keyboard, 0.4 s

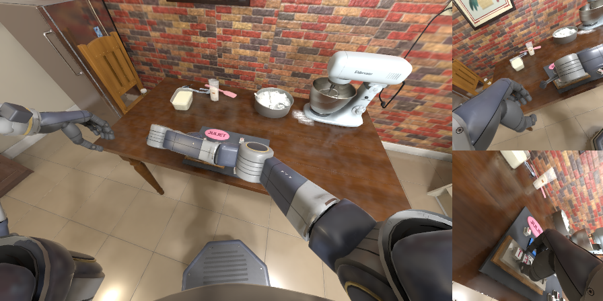R -130 552 426, 29 95 -8, 28 -1 96, 8, tips 15 29 124, 16 60 125, 7 45 63, -10 42 56, -22 42 51. L -365 340 298, 26 97 -2, -20 3 -98, 30, tips 15 -24 124, 21 -69 125, 4 -69 125, -12 -70 122, -28 -72 109. Base. Camera 602, 0 79 61, 100 0 0

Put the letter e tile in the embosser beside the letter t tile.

R> r2 z2 thumb -1 -17 5 index -2 16 5
